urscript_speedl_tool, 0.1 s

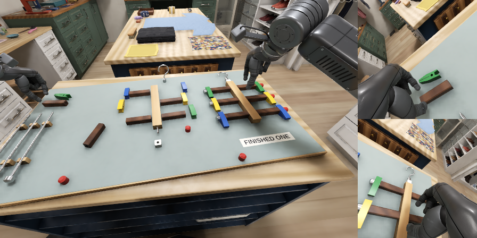R 228 273 440, 0 100 0, 14 0 99, 24, tips 15 19 124, 15 75 125, 6 43 75, -10 40 66, -21 39 59. L -525 323 450, 0 100 0, 2 0 -100, 15, tips 15 -25 124, 15 -66 125, 7 -43 73, -10 -40 66, -21 -39 59. Base. Camera 391, -1 72 70, 100 2 0

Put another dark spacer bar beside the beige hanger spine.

speedl(in_tool([0.000, 0.000, 0.000, 0.00, 0.00, 0.00]), a=5) # right
rq_move(191) # right
set_thumb([0.000, 0.000, 0.000]) # right
set_index([0.000, 0.000, 0.000]) # right
set_middle([0.000, 0.000, 0.000]) # right
set_ring([0.000, 0.000, 0.000]) # right
set_little([0.000, 0.000, 0.000]) # right
speedl(in_tool([0.000, 0.000, 0.000, 0.00, 0.00, 0.00]), a=5) # left
rq_move(211) # left
set_thumb([0.000, -0.010, 0.007]) # left
set_index([0.010, -0.005, -0.004]) # left
set_middle([0.000, 0.000, 0.000]) # left
set_ring([-0.003, 0.010, 0.006]) # left
set_little([0.000, 0.000, 0.000]) # left
set_base([0.000, 0.000, 0.00])
